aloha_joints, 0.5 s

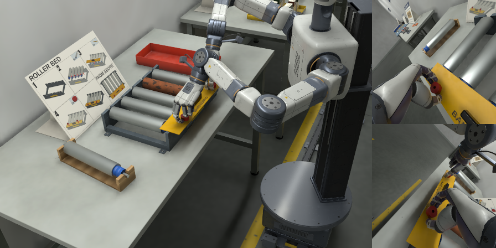R joints 112 34 -101 113 -83 48 -163, 469 9 111, 0 0 -100, 44 90 0, 37, tips 15 21 124, 24 72 125, 6 73 125, -10 40 65, -21 38 59. L joints 93 40 -81 102 57 -106 94, 594 214 110, 0 1 -100, -76 -65 0, 36, tips 15 -21 125, 24 -72 125, 6 -73 125, -10 -40 65, -21 -39 59. Torso joints 568. Base. Camera 630 1476 1032, -2 -80 -60, -100 7 -5
[1.631, 0.696, -1.419, 1.781, 0.997, -1.852, 1.643, 0.38, 0.015, -0.021, 0.125, 0.024, -0.072, 0.125, 0.006, -0.073, 0.125, -0.010, -0.040, 0.065, -0.021, -0.039, 0.059, 1.950, 0.589, -1.771, 1.974, -1.454, 0.837, -2.845, 0.38, 0.015, 0.021, 0.124, 0.024, 0.072, 0.125, 0.006, 0.073, 0.125, -0.010, 0.040, 0.065, -0.021, 0.038, 0.059, 0.568, 0.000, 0.000, 0.000]

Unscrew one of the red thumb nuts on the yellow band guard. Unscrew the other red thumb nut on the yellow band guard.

[1.605, 0.823, -1.379, 1.851, 1.040, -1.577, 1.234, 0.38, 0.015, -0.021, 0.125, 0.024, -0.072, 0.125, 0.006, -0.072, 0.125, -0.010, -0.040, 0.066, -0.021, -0.039, 0.059, 2.036, 0.531, -1.826, 2.070, -1.758, 0.953, -2.152, 0.38, 0.015, 0.020, 0.124, 0.024, 0.072, 0.125, 0.006, 0.073, 0.125, -0.010, 0.040, 0.065, -0.021, 0.039, 0.060, 0.568, 0.000, 0.000, 0.000]
